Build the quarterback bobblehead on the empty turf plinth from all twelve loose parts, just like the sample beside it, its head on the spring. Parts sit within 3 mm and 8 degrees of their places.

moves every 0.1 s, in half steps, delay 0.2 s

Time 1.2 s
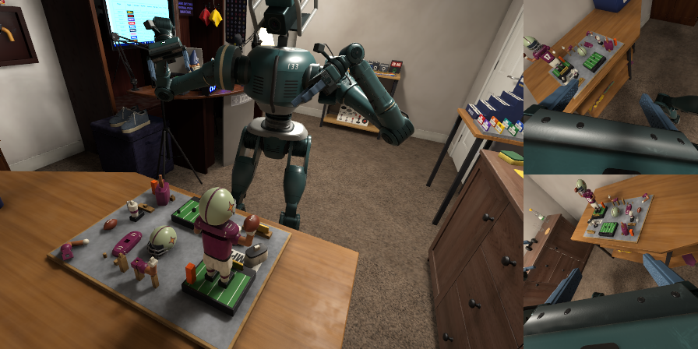C531 R428548489530559425406530486110e397581564 L533555455428561467490539592110e623576465

hold
B501498502
B504494509
B509487518
B514480527
B518475535
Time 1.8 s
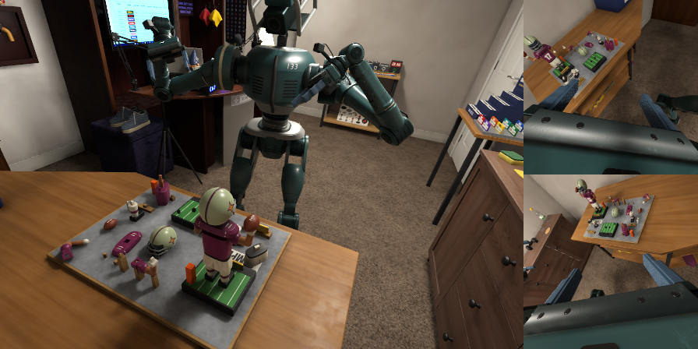C531 R427548487531559425406530485110e396581562 L533555454429561465489539591110e623576465

B521471542
B523468546
B525465549
B525465550
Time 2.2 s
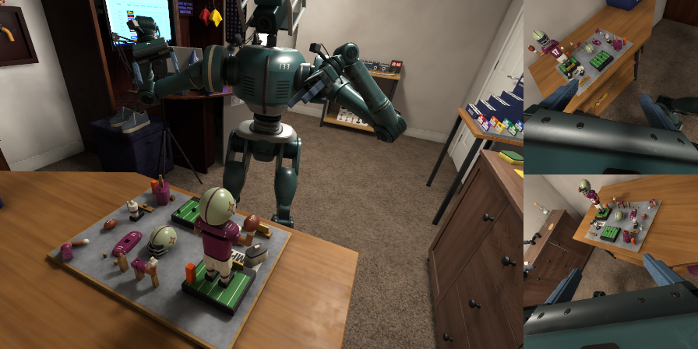C531 R422548472539559429408530475110e385581545 L530555450433561458479539590110e620576470

B525466549
B523468546
B521470542
B518475535
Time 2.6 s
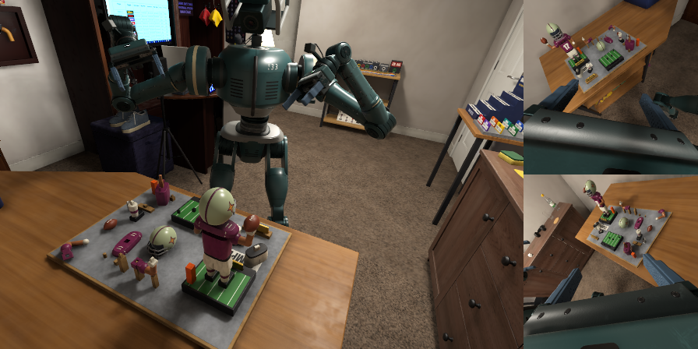C531 R418548450548559435412530462110e370581518 L528555444440561449467539586110e614576477

B514480528
B509487519
B504493510
hold
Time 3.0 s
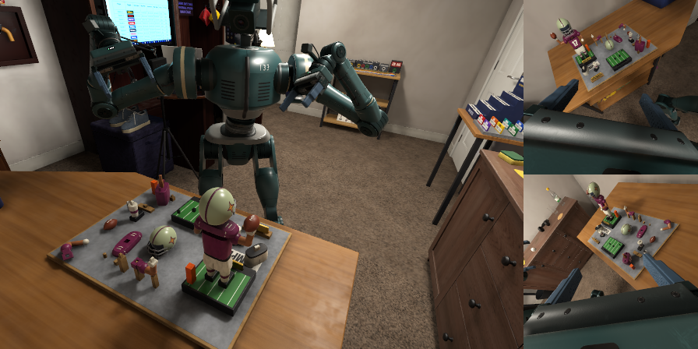C531 R416549435554559440417530454110e362581496 L527555440445561443459539582110e608576481

hold
hold
hold
R499502498 L499502498
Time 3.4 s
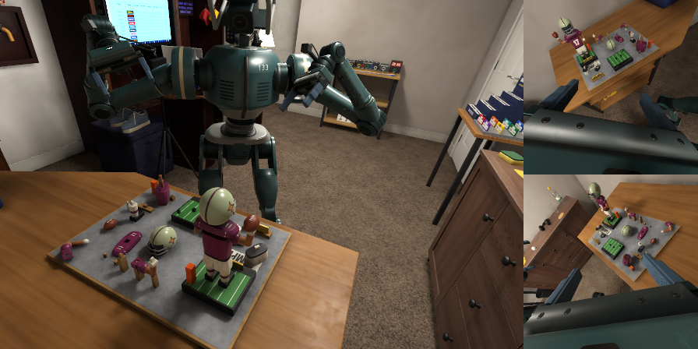C531 R416548434555559441417530453110e361581492 L527555440446561443458539582110e608576482

R495512491500498500500 L497512490503496501500
R488524481500496500460 L493524477505492502474
R481540467500492500460 L487540462510486502500
R475552454500490500460 L483552448513480503500
R470564441500490500460 L479566437514476502500
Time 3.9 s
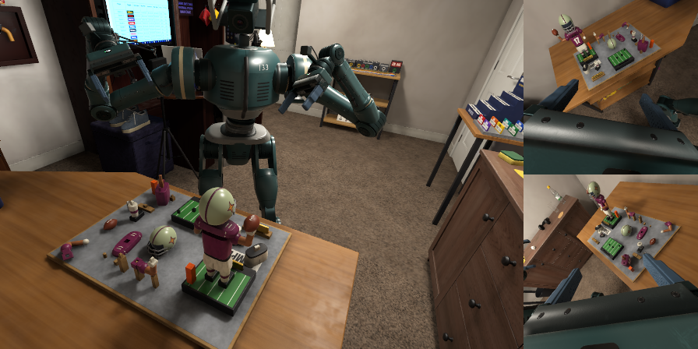C531 R415551432556559441418530452110e362583493 L526557438447562442455537581110e607577482

R472566431499488503460 L477574429515472504500
R484556419496488504460 L476578425516470505500
R498540407494488505467 L476580425517470507500
R518516402492488506500 L476580425515470508500
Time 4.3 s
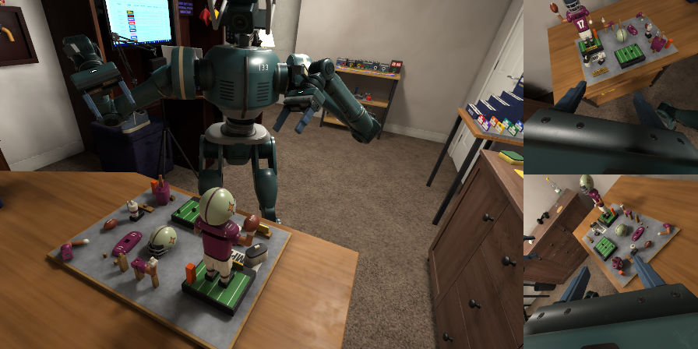C531 R410563421560559446422530445073e365589495 L522570425455567441442528576084e601582477

R531496406492488506500 L477578429515470508500
R530486427492490506500 L482562442513476507500
R524484445491494505500e481422476 L487544457507484505500
R521484458491496505500e486430485 L489534465504486504500
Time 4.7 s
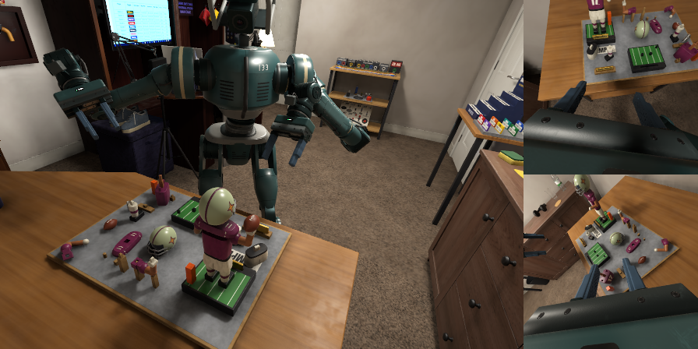C531 R413567401563559450427524436040e361578488 L517586410464572441426516565084e591590472

R518484460491496505500e494446479 L488536468505486506500
R520484454489496505500e511492456 L488540463507486505500
R526480444486494507500e534538429 L486546455508484507500
R533478436484492508500 L482552451508480507500
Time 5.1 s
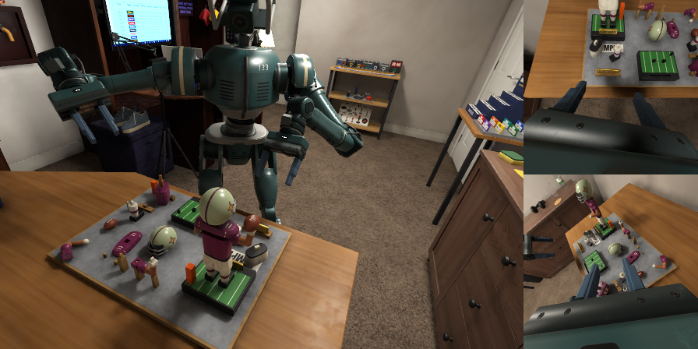C531 R418565391563559449429518432040e358564482 L514595401468574441418510557084e586593470

R534480438484492508500 L482552455508482507500
R530482444482494509500 L486546462507486505500
R520486461486496507500 L489532474504490504500
L494520483
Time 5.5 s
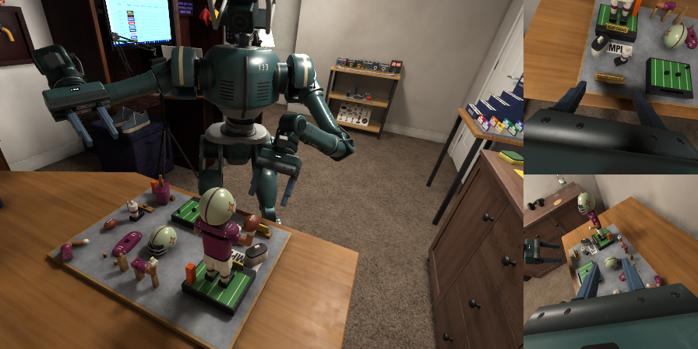C531 R424561379563557447432506427040e366571467 L510605392471576442411503546084e578597467

R501498497 L496508493
L498504496
hold
hold
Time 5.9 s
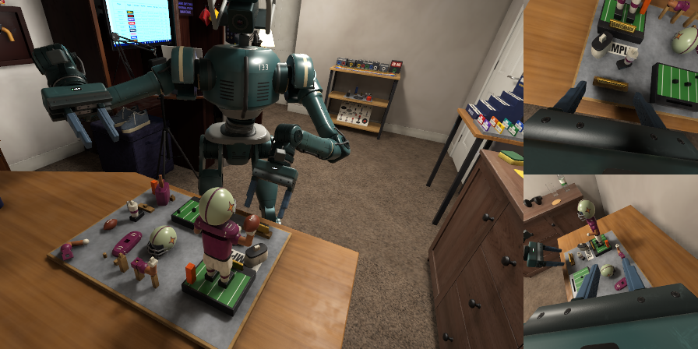C531 R427559374562555445434499425040e369572462 L509610388473577442409500543084e575598467

hold
L493512486498500501500
L483524471
L482530469
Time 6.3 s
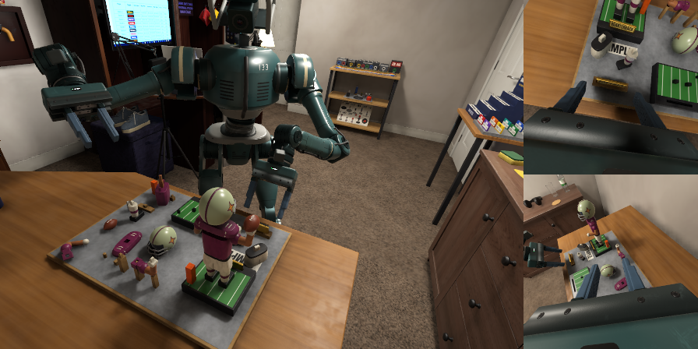C531 R427559374562555444434500425040e369572462 L508610387472576442410500543084e575598467

L486524476
L493518486
L495512491
L499508494
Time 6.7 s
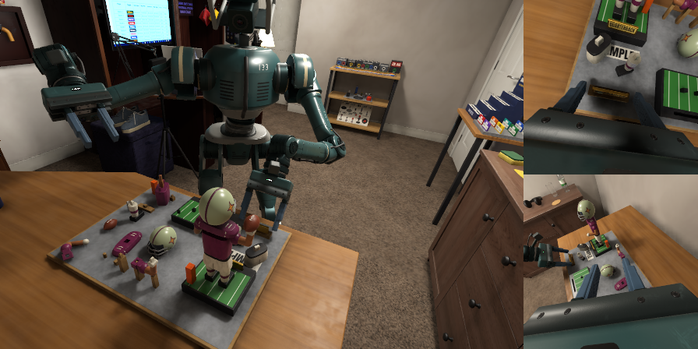C531 R427559374562555444434500425040e369572462 L505616382472576441410500543084e571598465

hold
L500500500
L501498502500500500460
L500500500500500500460
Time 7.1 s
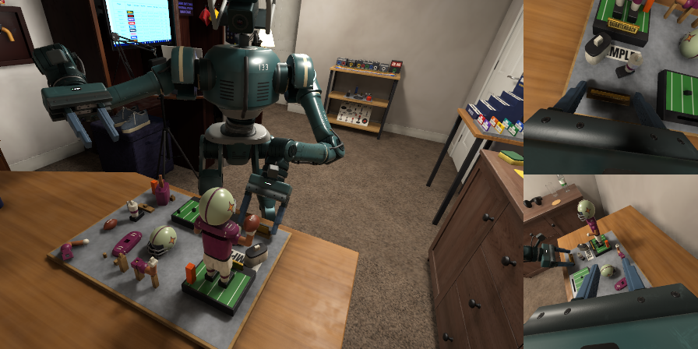C531 R427559374562555444434500425040e369572462 L505617380472576441410500543084e570599465

L500500500500500500460
L500500500500500500460
L500500500500500500460
L500500500500500500490
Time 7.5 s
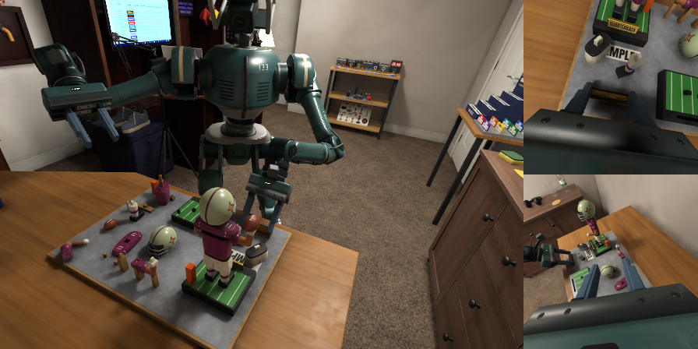C531 R427559374562555444434500425040e369572462 L505617381472576441410500543064e570599465

L500500500500500500490
L500500500500500500490
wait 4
L500492500
L498480501
L491466505
L481458512
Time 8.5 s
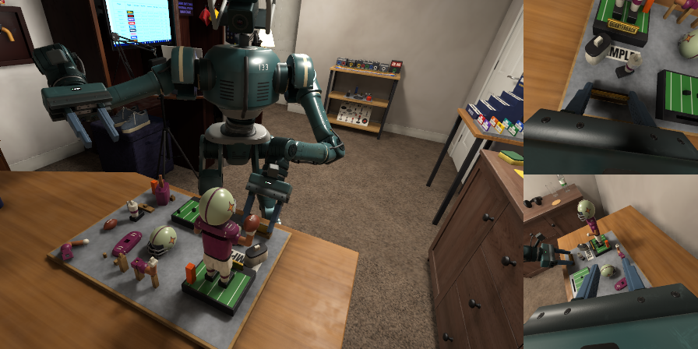C531 R427559374562555444434500425040e369572462 L505616381472576441410500543063e570598465

L454456525e472496485
L430462540
L415476549
L413484550
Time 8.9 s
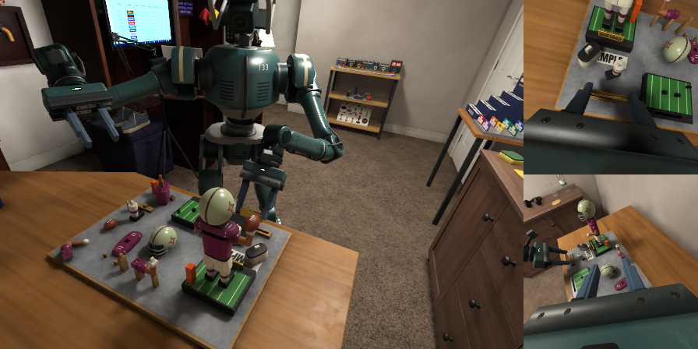C531 R427559374562555444434500425040e369572462 L498608384472576441410500543063e568597462

L412488551e456488480
L413492550e466474472
L425504542e472474476
L443516533e478480484
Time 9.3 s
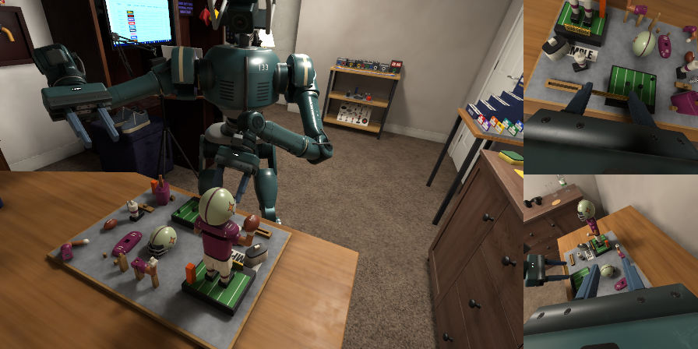C531 R427559374562555444434500425040e369572462 L481604395472576441409500542063e558596459

L467524519e495484489
L487528506e505494497
L500524500
L502514499
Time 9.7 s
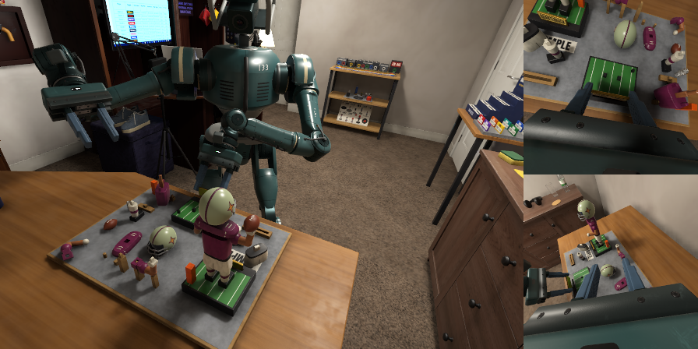C531 R427559374562555444434500425040e369572462 L470608401472576441410500543063e553592455

L502506499
L500504500
hold
hold
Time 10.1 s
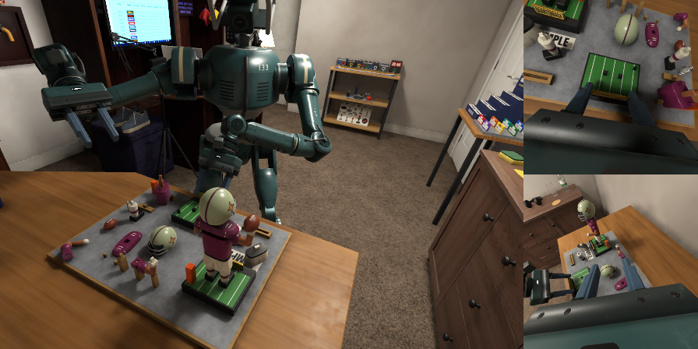C531 R427559374562555444434500425040e369572462 L470611401472576441410500543063e554592455

hold
L500504500
L500510500
L500512500498500501500
L500510500
L500510500
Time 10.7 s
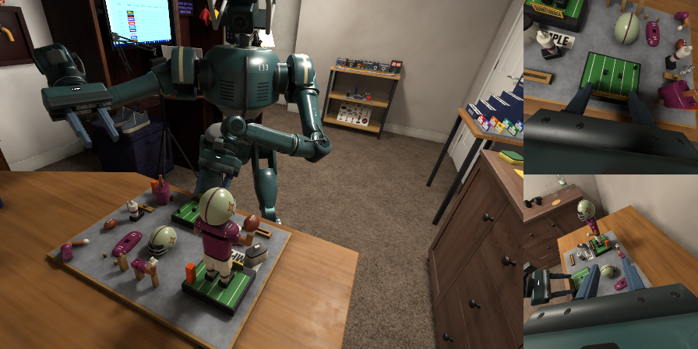C531 R427559374562555444434500425040e369572462 L470612401472576441410500543063e554593456

L500510500
L500510500
L500508500
hold
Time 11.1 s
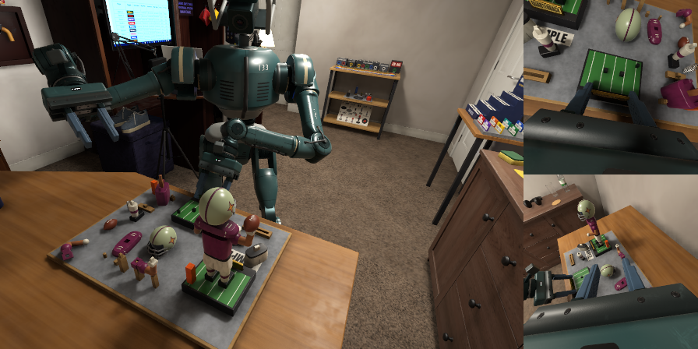C531 R427559374562555444434500425040e369572462 L470614401472576441410500543063e555594456

L500502500
L500502500
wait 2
L500502500502500499513
hold
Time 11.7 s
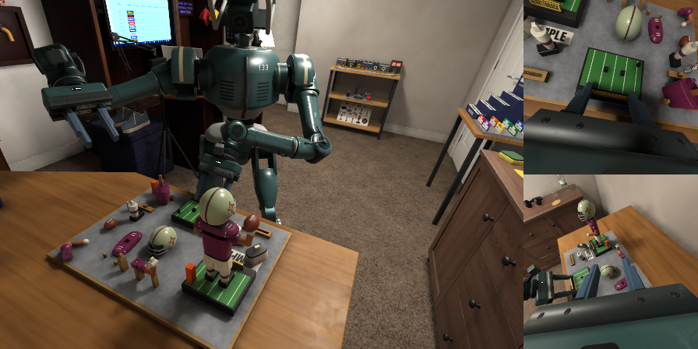C531 R427559374562555444434500425040e369572462 L470615401472575441410499543063e555594457

hold
hold
hold
hold
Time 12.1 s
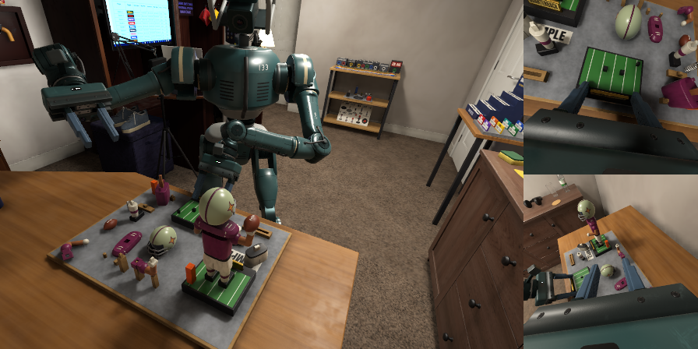C531 R427559374562555444434500425040e369572462 L470615401472576441410499543076e555594457

hold
hold
hold
hold
